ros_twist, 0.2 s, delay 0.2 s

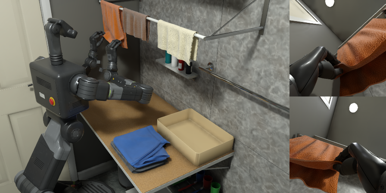R 454 40 1295, 85 13 50, -52 11 85, 0, tips 15 39 125, 21 51 126, 2 48 125, -12 47 122, -27 48 109. L 523 250 1296, 83 -17 53, 52 -12 -85, 0, tips 16 -36 125, 22 -50 126, 6 -50 126, -13 -47 122, -28 -49 109. Base. Camera -706 -1245 1806, 66 60 -46, 67 -74 -1

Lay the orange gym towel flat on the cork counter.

right_twist: {linear: {x: 0.002, y: 0.001, z: -0.001}, angular: {x: 0.00, y: 0.00, z: 0.00}}
right_gripper: {position: 0.000}
right_thumb: {thumb_x: 0.000, thumb_y: 0.000, thumb_z: 0.000}
right_index: {index_x: 0.000, index_y: 0.000, index_z: 0.000}
right_middle: {middle_x: 0.000, middle_y: 0.000, middle_z: 0.000}
right_ring: {ring_x: 0.000, ring_y: 0.000, ring_z: 0.000}
right_little: {little_x: 0.000, little_y: 0.000, little_z: 0.000}
left_twist: {linear: {x: 0.002, y: 0.001, z: 0.001}, angular: {x: 0.00, y: 0.00, z: 0.00}}
left_gripper: {position: 0.000}
left_thumb: {thumb_x: 0.000, thumb_y: 0.000, thumb_z: 0.000}
left_index: {index_x: 0.000, index_y: 0.000, index_z: 0.000}
left_middle: {middle_x: 0.000, middle_y: 0.000, middle_z: 0.000}
left_ring: {ring_x: 0.000, ring_y: 0.000, ring_z: 0.000}
left_little: {little_x: 0.000, little_y: 0.000, little_z: 0.000}
cmd_vel: {linear: {x: 0.000, y: 0.000}, angular: {z: 0.00}}
